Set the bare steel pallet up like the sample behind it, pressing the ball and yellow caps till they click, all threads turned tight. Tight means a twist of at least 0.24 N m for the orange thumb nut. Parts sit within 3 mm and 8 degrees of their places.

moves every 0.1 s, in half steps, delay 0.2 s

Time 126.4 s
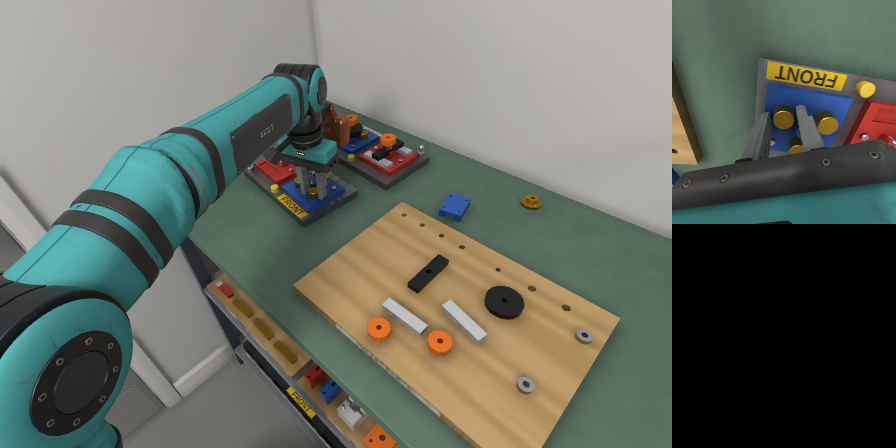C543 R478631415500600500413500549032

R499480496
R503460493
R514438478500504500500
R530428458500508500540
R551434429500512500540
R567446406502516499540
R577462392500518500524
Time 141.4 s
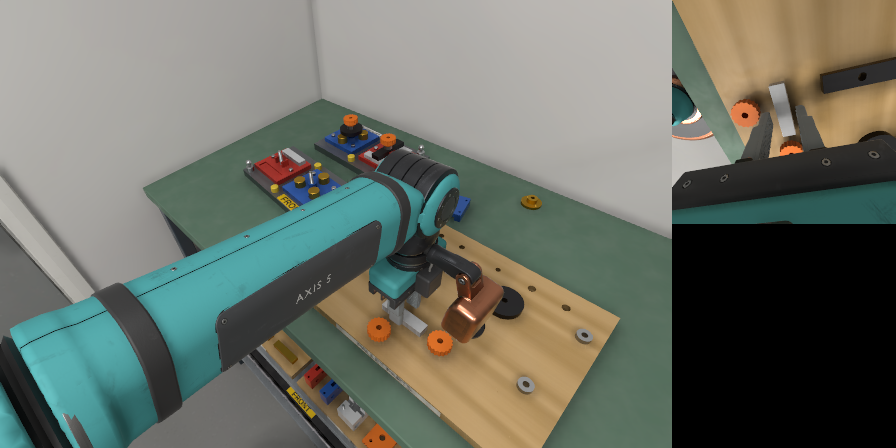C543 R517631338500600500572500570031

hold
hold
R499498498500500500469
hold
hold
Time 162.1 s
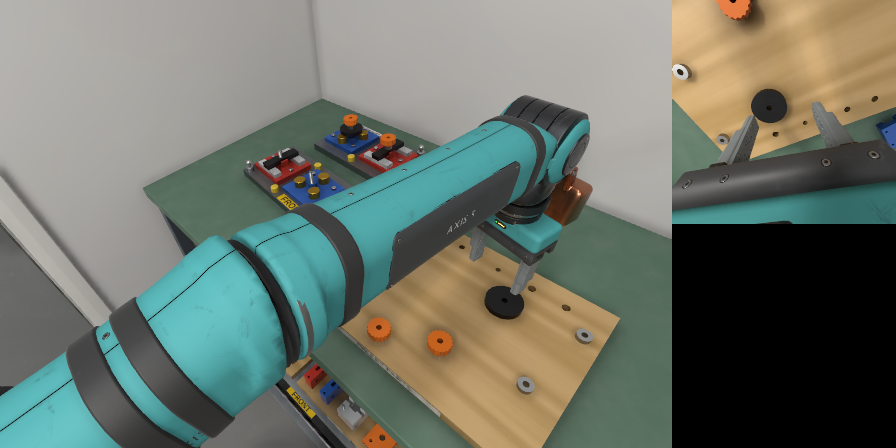C543 R554622346499600500444500583070

hold
R499498498
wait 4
R497498499
hold
hold
hold
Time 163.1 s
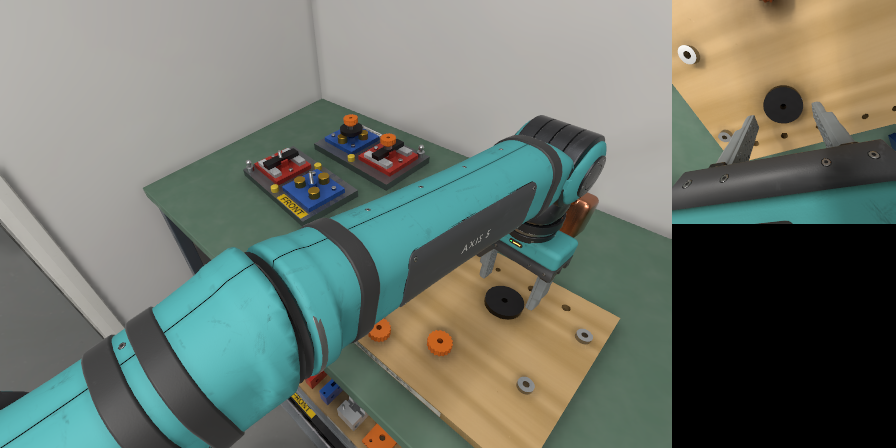C543 R557626343500600500438500578070

R501514497
R502530496
R502538496
R501536497
R498526497
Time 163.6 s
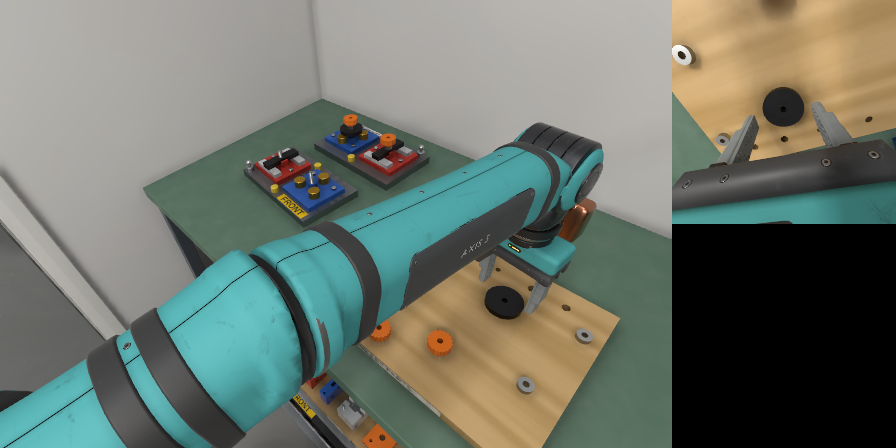C543 R557630343500600500438500578070

R498518497
hold
R499502498
hold
R499498498500498500460
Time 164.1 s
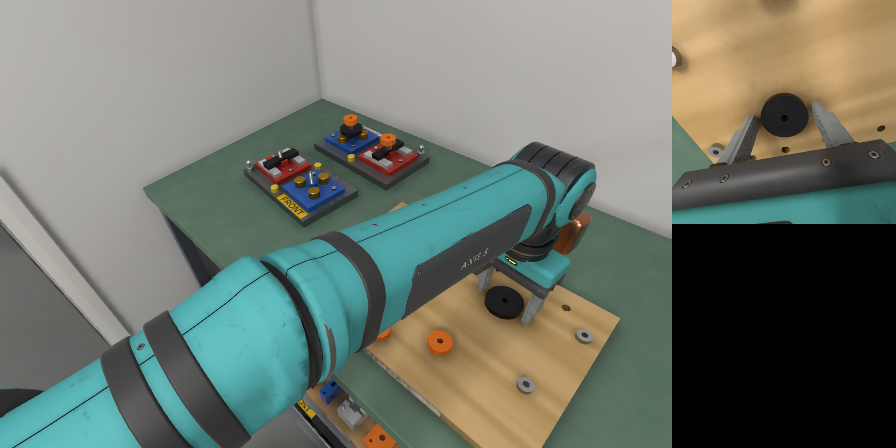C543 R557634342500600500438500578070

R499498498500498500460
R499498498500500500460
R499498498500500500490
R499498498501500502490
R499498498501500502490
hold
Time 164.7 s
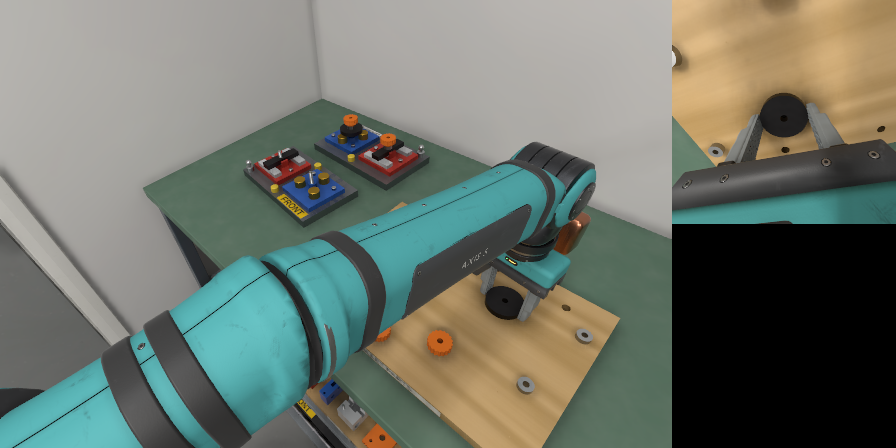C543 R557634342500600500438501578057

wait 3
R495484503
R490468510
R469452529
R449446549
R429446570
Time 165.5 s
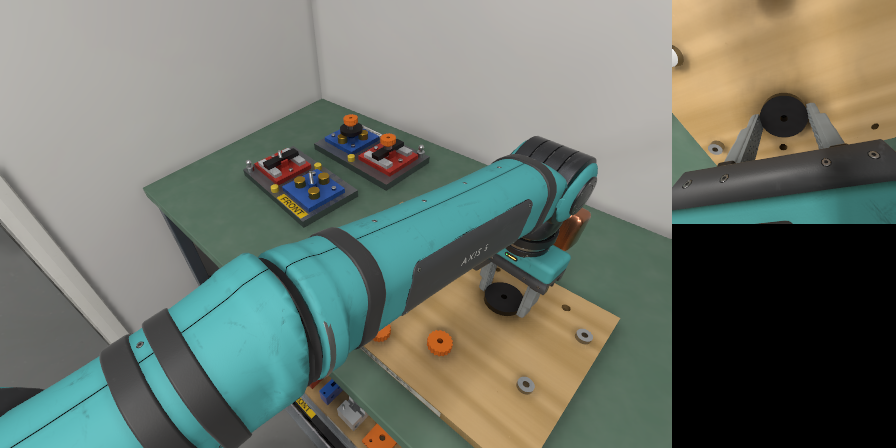C543 R556631343499600500438500578057

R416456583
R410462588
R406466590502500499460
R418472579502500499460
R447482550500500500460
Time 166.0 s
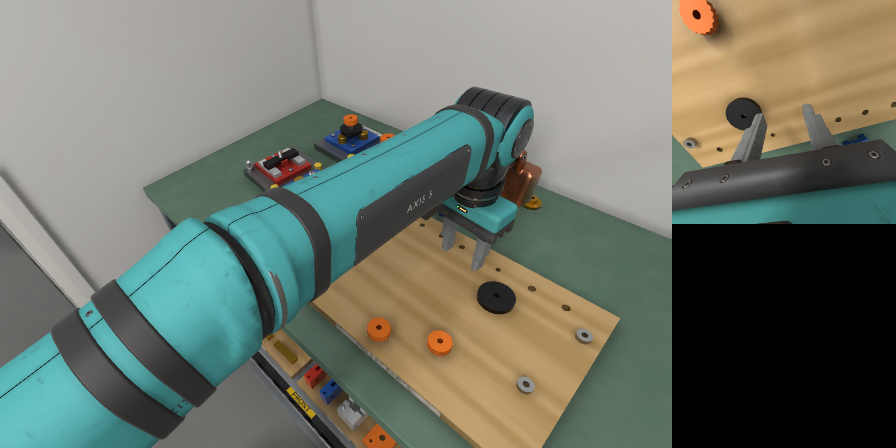C543 R538621361500600500438500578046

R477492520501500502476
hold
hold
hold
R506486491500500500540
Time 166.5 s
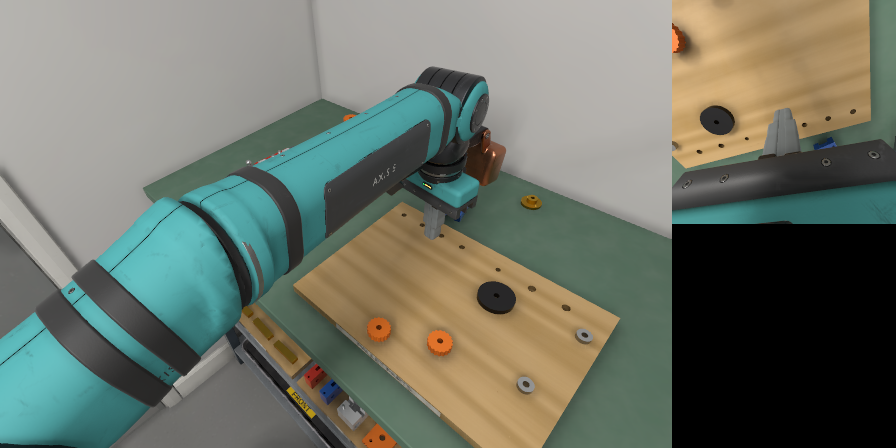C543 R532619368500600500438500578000

R515476483500500500540
R535474462500500500540
R553482443500500500540
R571498423500500500526
R578512416
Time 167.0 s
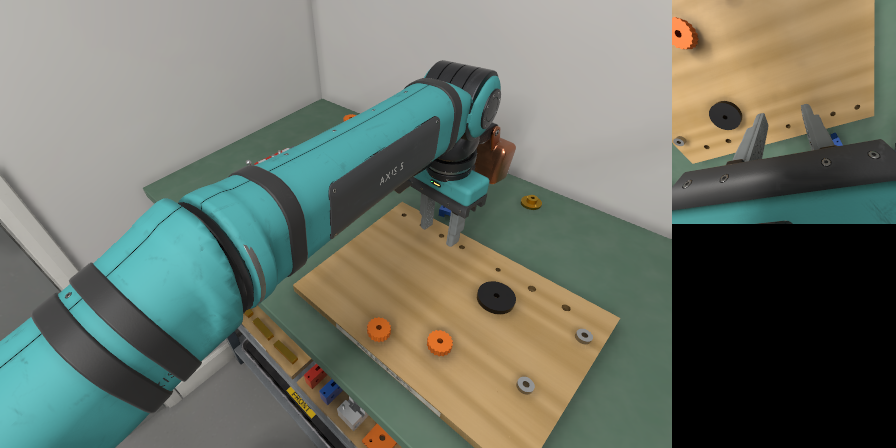C543 R535616364500600500438500578054

R577528417
R569538427
R551542444
R533538463
R515526480
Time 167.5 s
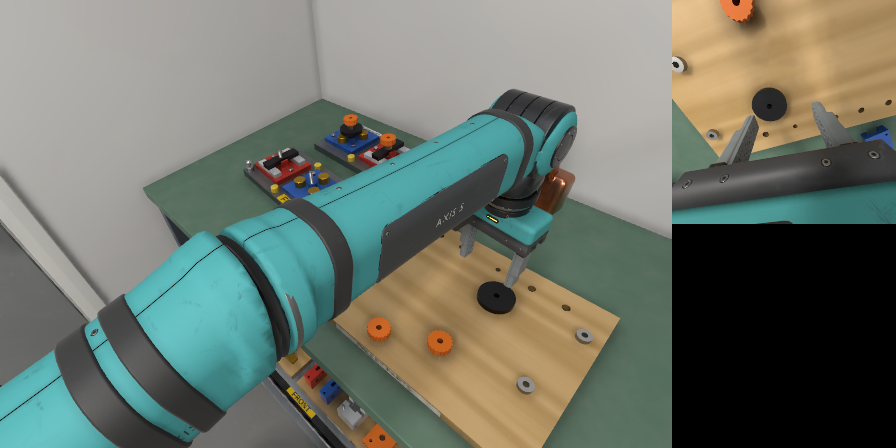C543 R552622347500600500438500578070

hold
hold
hold
R498514501
R500530500
R500538500
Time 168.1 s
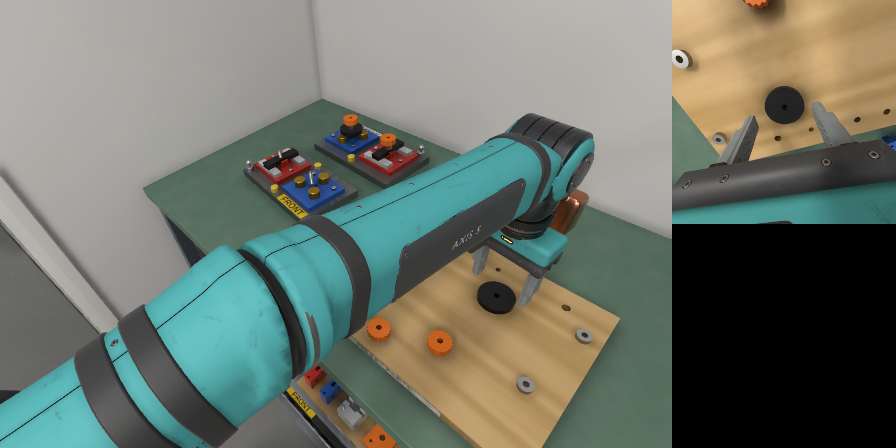C543 R555626345500600500438500578070

R500536500
R499526498
R499518498
hold
hold
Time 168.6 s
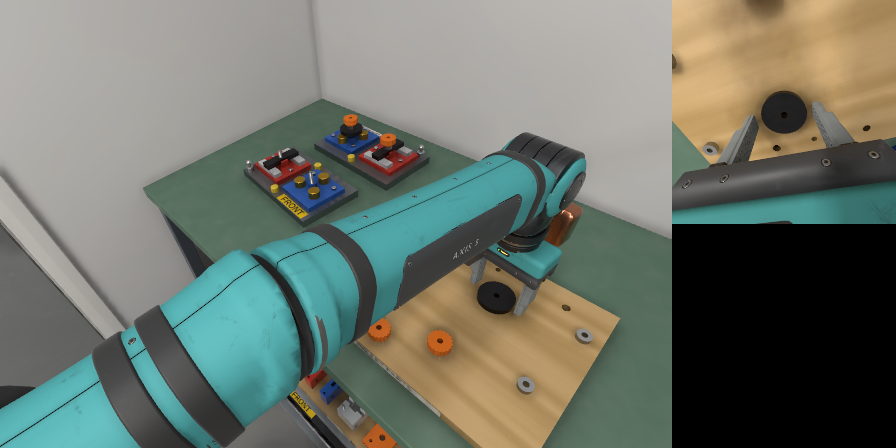C543 R555633345500600500438500578070

hold
R499498498500500500460
R499498498500500500460
R499498498500500500460
R499498498500500500490
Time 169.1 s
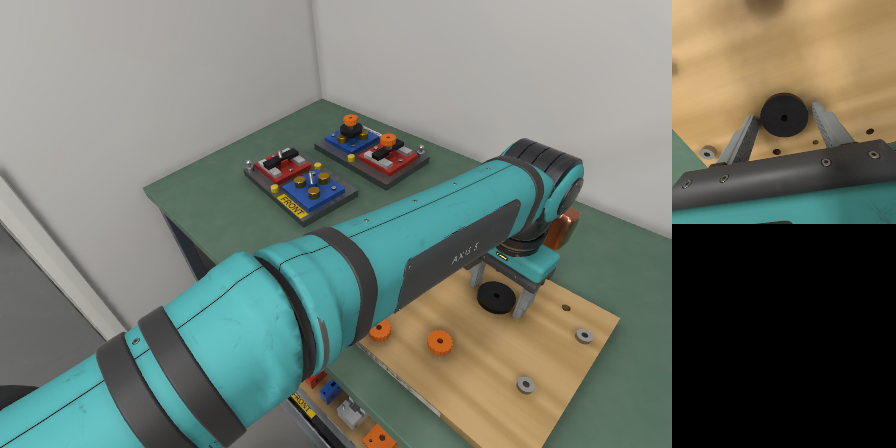C543 R555634345500600500438500578057

R497498499502500499490
R497498499502500499490
hold
hold
hold
hold
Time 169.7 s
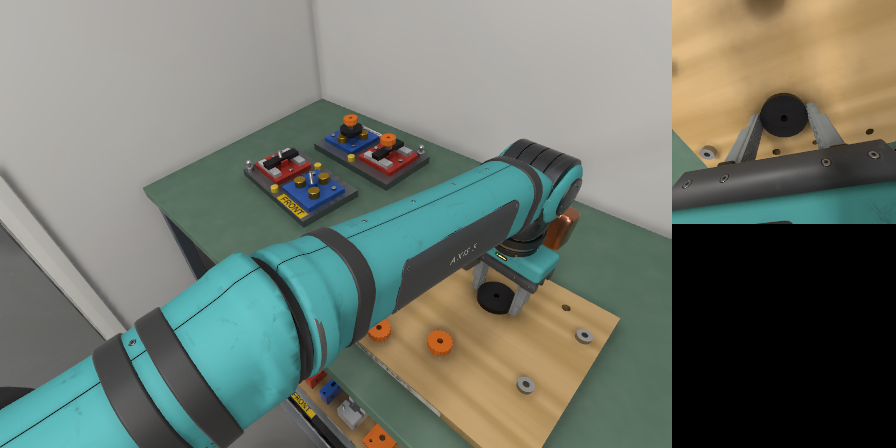C543 R555634345501600500438500578057

R495482503
R488464511
R466448532
R442442554
R422446577
R408452589
R404460594
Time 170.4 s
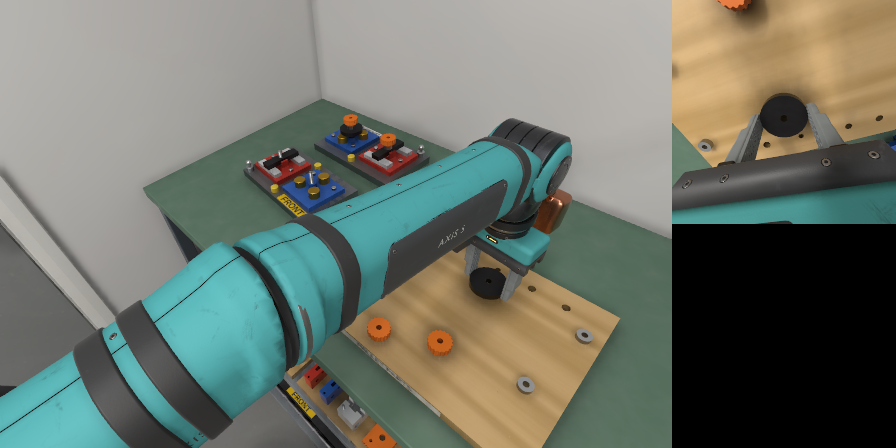C543 R550628350501600500438500578057

R401464596
R401468596
R401472596
R401476596
R400478599
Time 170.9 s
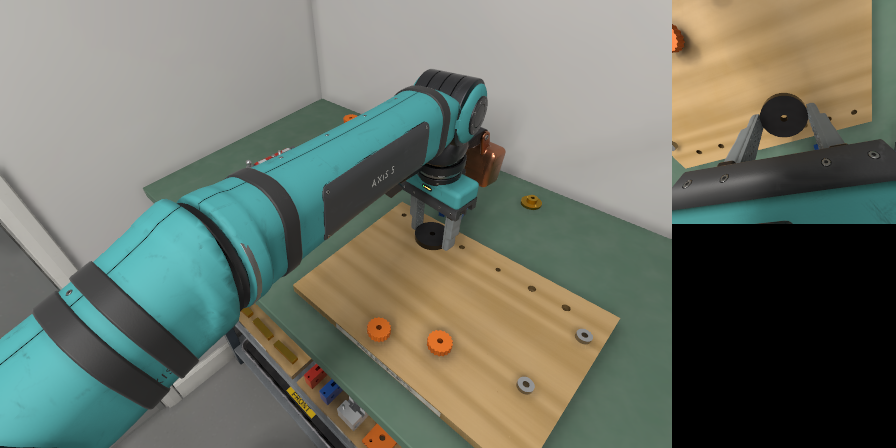C543 R530619370501600500438501578057

R400480599
R400482599
R399484597
R399486597
R399490597
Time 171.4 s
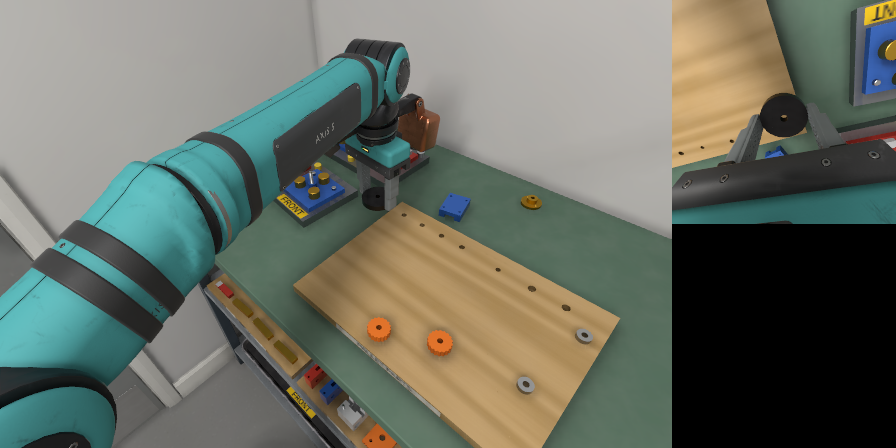C543 R508615391501600500438501578057

R402496598
R405504595
R411512587
R429520567
R451526545
